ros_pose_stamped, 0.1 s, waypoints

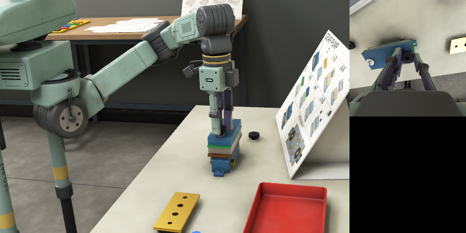R 649 6 981, 0 0 -100, -21 -98 0, 28. Base. Camera 920 -1076 1406, -31 89 -34, 95 31 -7
pose: {position: {x: 0.6488, y: 0.0065, z: 0.9814}, orientation: {x: 0.995, y: -0.104, z: 0.001, w: 0.000}}
gripper: {position: 0.0280}
base: {forward: 0.0000, left: 0.0000, turn_left: 0.000}

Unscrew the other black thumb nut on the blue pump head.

pose: {position: {x: 0.6486, y: 0.0072, z: 0.9819}, orientation: {x: 0.938, y: 0.346, z: 0.001, w: 0.000}}
gripper: {position: 0.0204}
base: {forward: -0.0005, left: 0.0001, turn_left: 0.000}
